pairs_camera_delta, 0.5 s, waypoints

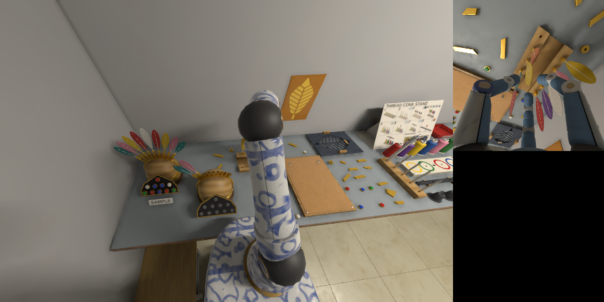R 178 -19 799, 1 66 75, -11 -74 66, 34, tips 0 -25 147, 22 13 147, -21 12 147. Base. Camera 1609, 0 -67 -74

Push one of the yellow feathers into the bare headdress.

position x=+2 y=+30 z=+28 grip=-1 thumb thumb_x=+0 thumb_y=+0 thumb_z=+0 index index_x=+0 index_y=+1 index_z=-1 middle middle_x=+0 middle_y=+0 middle_z=+0 | base forward=+0 left=+0 turn_left=+0.0
